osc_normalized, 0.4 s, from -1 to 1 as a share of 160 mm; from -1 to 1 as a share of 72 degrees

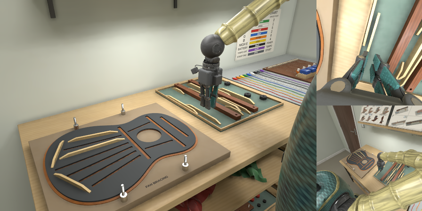R 579 -193 68, 0 0 -100, -18 -98 0, 16. Base. Camera 62 554 501, 66 -60 -45, -68 -73 -2

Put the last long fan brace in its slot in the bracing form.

[0.009, 0.049, -0.178, 0.000, 0.000, 0.000, 0.71, 0.000, 0.000, 0.000]
